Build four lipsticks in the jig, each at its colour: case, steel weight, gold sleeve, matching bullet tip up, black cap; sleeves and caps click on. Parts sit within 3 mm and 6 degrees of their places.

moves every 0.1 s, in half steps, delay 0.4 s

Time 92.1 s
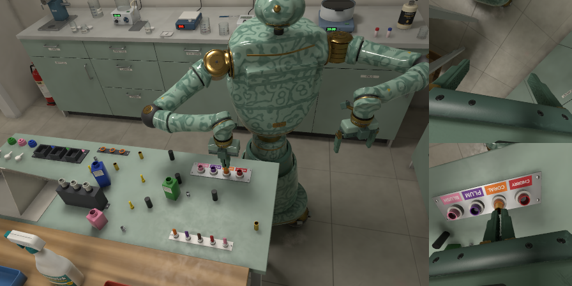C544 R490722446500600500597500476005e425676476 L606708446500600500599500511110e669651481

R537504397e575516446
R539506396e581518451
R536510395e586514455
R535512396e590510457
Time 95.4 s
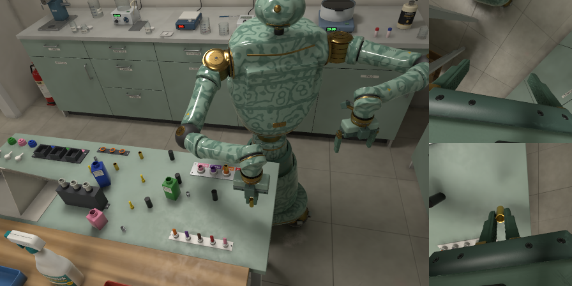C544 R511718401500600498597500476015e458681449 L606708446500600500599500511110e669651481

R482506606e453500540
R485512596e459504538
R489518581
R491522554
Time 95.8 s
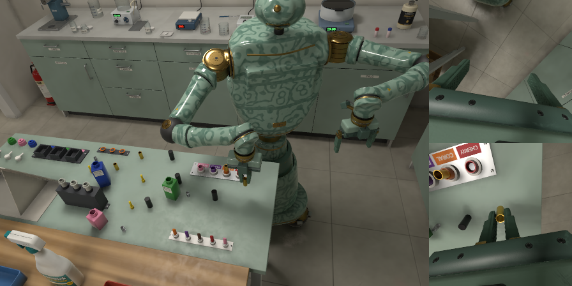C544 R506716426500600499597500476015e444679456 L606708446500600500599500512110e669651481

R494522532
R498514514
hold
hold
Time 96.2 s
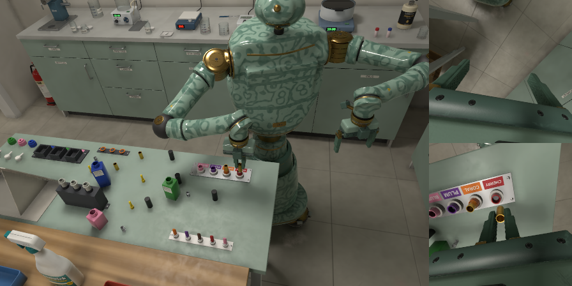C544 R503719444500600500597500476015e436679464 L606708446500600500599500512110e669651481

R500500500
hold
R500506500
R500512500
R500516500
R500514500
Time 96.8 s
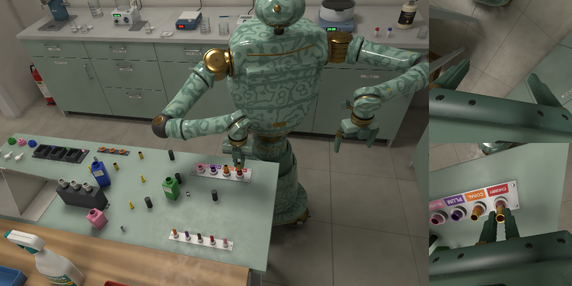C544 R503722446500600500597500475015e434681466 L606708446500600500599500511110e669651481

R500516500
R500518500
hold
R501504502
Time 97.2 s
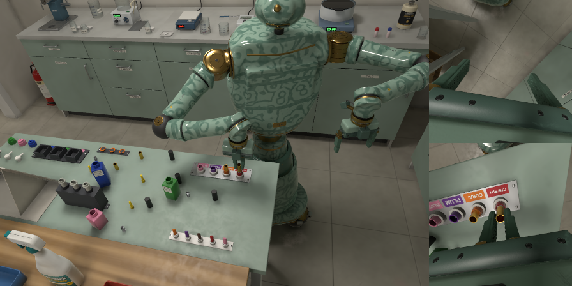C544 R503724446500600500597500475015e434682467 L606708446500600500599500511110e669651481

hold
hold
R498500501500498500510
hold
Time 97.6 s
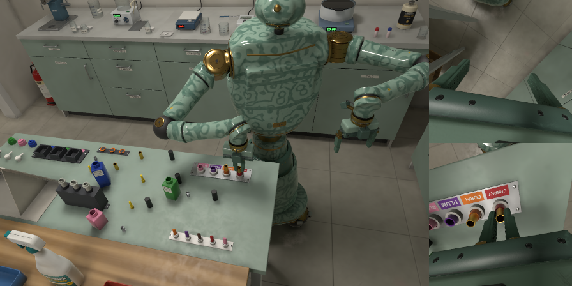C544 R503727446500600500597500475015e435684468 L606708446500600500599500511110e669651481

hold
hold
R501496502
R501488502
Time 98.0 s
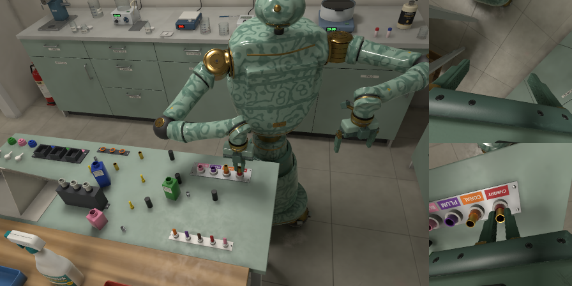C544 R503727446500600500597500476025e435684468 L606708446500600500599500511110e669651481

R498480501
R498476501
R500480503
R501488502
hold
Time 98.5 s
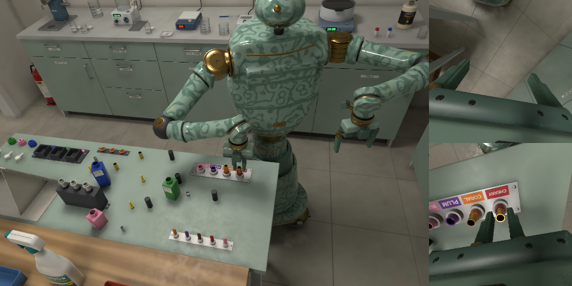C544 R503726446500600500597500476025e435684468 L606708446500600500599500511110e669651481

hold
R498500501500500500483
hold
hold
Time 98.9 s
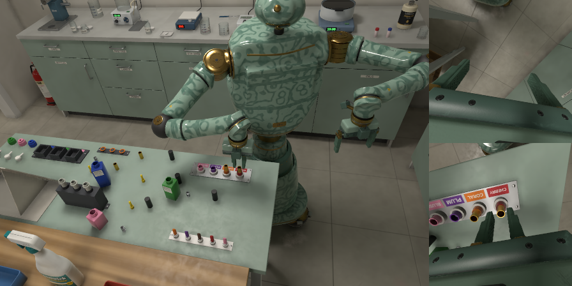C544 R503723446500600500597500476025e434681466 L606708446500600500599500512110e669651481

hold
R500500500
R500504500
R500510500e502516506
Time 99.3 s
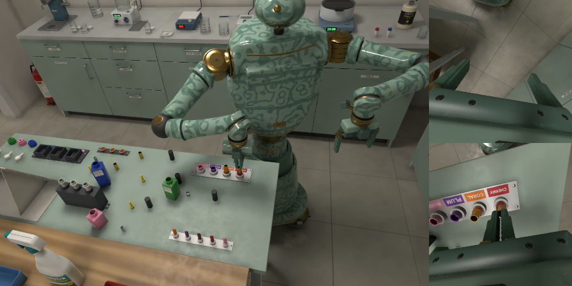C544 R502723446500600500597500476005e434681466 L606708446500600500599500511110e669651481

R500514500
R500518500
R500524500
R498528501
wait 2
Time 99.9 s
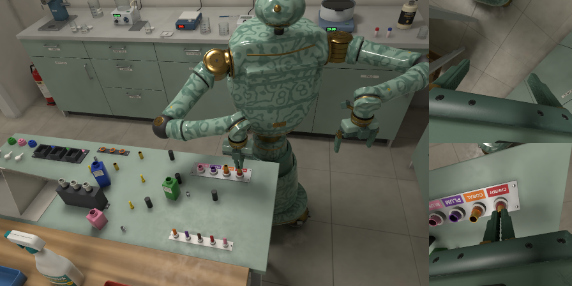C544 R502724446500600500597500476005e434683467 L606708446500600500599500511110e669651481

R498508501
R492490503
R461478514
R428470527
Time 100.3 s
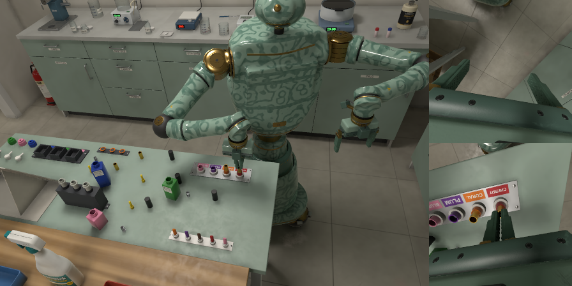C544 R502724446500600499597500476005e434683467 L606708446500600500599500512110e669651481

R405476537
R398486537500500500525
R396494538502502499500
R396496538
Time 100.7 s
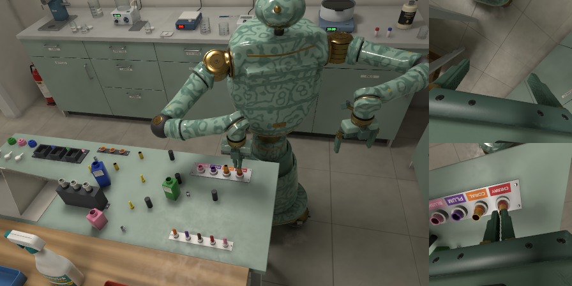C544 R499722447500600500597500476005e431680469 L606708446500600500599500511110e669651481

R396498538501500502500
R396498535
R396500535
R395500537
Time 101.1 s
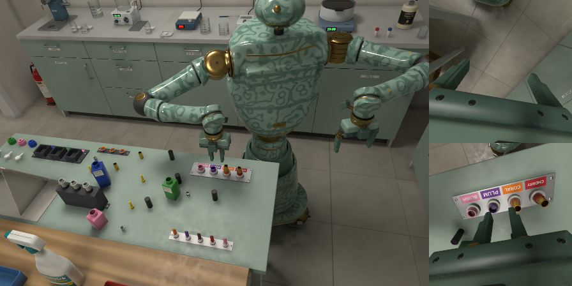C544 R479719454501600500597499476030e415665489 L606708446500600500599500511110e669651481

R395500537
R396502538
R398504537
R398504537
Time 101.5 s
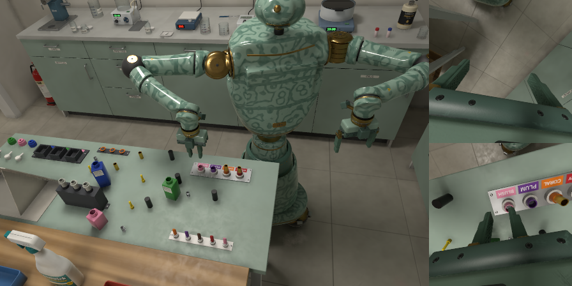C544 R457719461500600500597500476030e410636509 L606708446500600500599500512110e669651481

R396506535e512486543
R395508537e509498538
R396510538e506504531
R400512537e501508522
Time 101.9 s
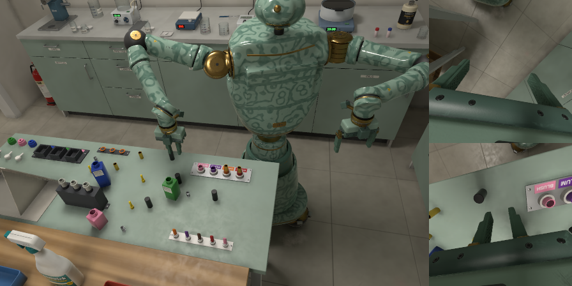C544 R436720468500600500597500475030e415621523 L606708446500600500599500512110e669651481

R410516533e496516515
R422520529
R444522519
R467520510
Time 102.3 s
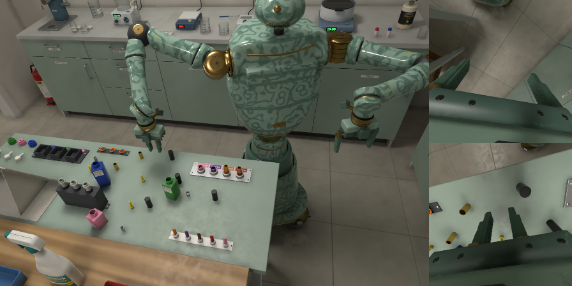C544 R416721474500600500597500475030e417620531 L606708446500600500599500512110e669651481

R488512504
hold
hold
R500498500
